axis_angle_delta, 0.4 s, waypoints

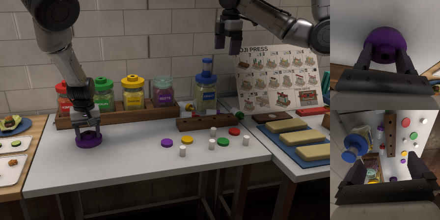R 160 -60 299, -1 1 -100, -98 17 1, 94. L 252 459 33, 0 0 -100, 18 98 -1, 55. Base. Camera -581 598 515, 79 -43 -44, -47 -88 0

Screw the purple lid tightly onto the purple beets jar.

left position: 0.0 0.0 0.0; rotation: 0.20 -0.27 -0.94 0.5; gripper: 3.4
base: 0.0 0.0 0.0
